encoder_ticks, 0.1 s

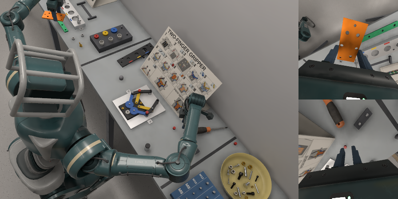R joints 109 51 -108 86 -78 88 -101, 513 -311 906, 0 0 -100, -71 -70 0, 22. L joints 115 75 -110 56 -87 97 -67, 414 644 921, 0 0 -100, 74 68 0, 58. Torso joints 280. Base. Camera -97 -528 1995, 44 33 -84, 74 -66 13
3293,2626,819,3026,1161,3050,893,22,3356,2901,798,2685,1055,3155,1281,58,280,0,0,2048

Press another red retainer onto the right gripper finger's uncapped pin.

3293,2626,819,3027,1161,3050,894,22,3356,2900,798,2684,1054,3156,1281,48,280,3,-21,2086
